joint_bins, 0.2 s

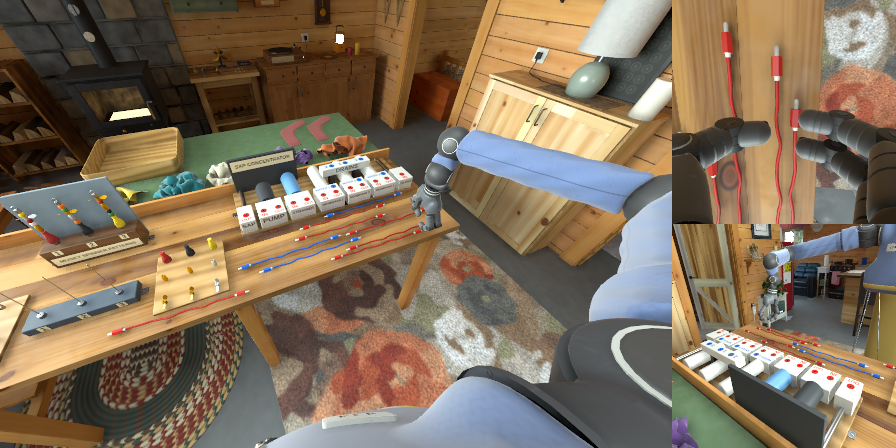R joints 62 67 -69 104 -83 -24 -60, 701 -534 72, 19 -13 -97, -98 -6 -18, 24, tips 0 -24 158, 15 23 160, -15 23 160. Torso joints 757. Base. Head -16 46. Camera 118 -16 762, 67 -19 -71, -28 -96 0

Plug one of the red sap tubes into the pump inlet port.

146 124 106 119 128 135 126 41 128 128 128 128 128 128 128 128 128 129 128 128 128 128 128
